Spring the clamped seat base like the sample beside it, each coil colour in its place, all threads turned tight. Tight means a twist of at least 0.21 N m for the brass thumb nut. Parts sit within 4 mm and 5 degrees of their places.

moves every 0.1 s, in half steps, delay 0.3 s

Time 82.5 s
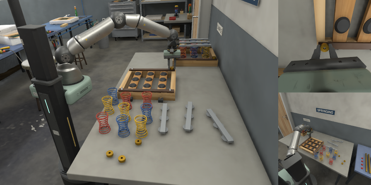C529 R548643588500600500401500513027e464553575

R500500500500492500500
hold
hold
hold
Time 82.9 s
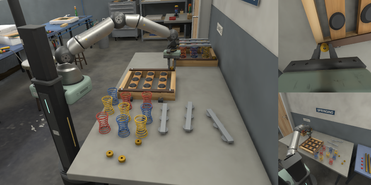C529 R548643588500600500405500531027e464553576

hold
R500500500500512500500
R500500500500522500500
R500500500500518500500
hold
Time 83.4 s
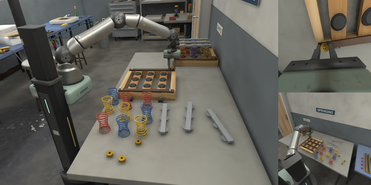C529 R548643588500600500403500525027e464553576

hold
hold
hold
hold
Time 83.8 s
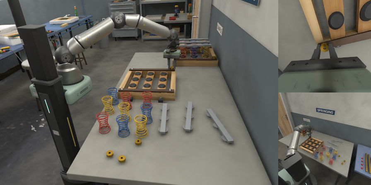C529 R548643588500600500406500534027e464554576

R500500498
hold
hold
R500500498500514500500
R500500498500524500500
R500500498500520500500
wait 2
R500500498500516500500
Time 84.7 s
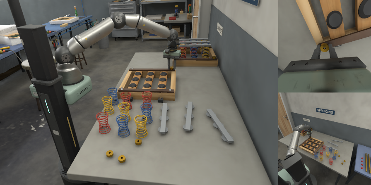C529 R548643588500600500410500543027e464554577

R500500498500526500500
R500500500500520500500
hold
R502500500
